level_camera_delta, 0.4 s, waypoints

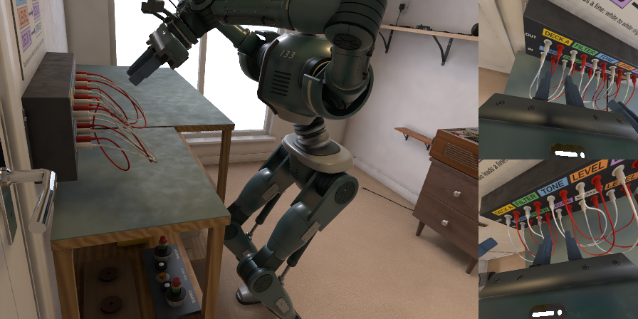R -251 176 909, -60 69 -41, -39 19 90, 26. L -207 160 742, -70 70 -14, -38 -19 91, 26. Base. Camera 448, 4 41 91, 99 -11 0

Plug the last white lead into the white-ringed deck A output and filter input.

R483466589516501507500 L517477562483500495500 B500500500
